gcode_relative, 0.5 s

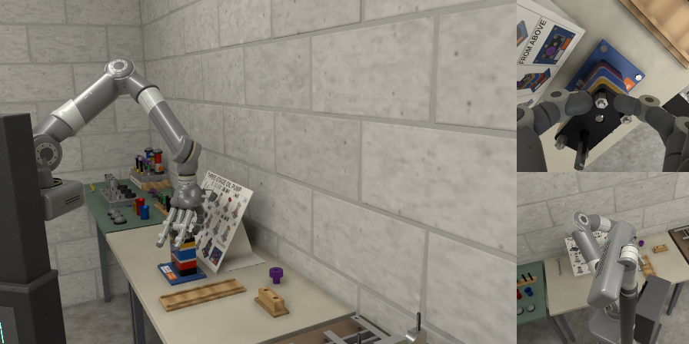R 208 -434 141, 0 0 -100, -98 19 0, 23, tips 0 -24 158, 30 119 162, 0 22 160, -30 124 158. Base. Camera -1094 -1044 645, 94 27 -21, 27 -96 -3

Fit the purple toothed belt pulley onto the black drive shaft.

G91 G1 X-10.7 Y-12.7 Z8.2 A-0.4 B0.4 C3.1 S33.3
M100 (thumb) 0.0 -7.1 -0.1
M100 (index) 0.0 4.2 -3.2
M100 (middle) 0.0 5.1 0.1
M100 (ring) 0.0 0.9 -1.1
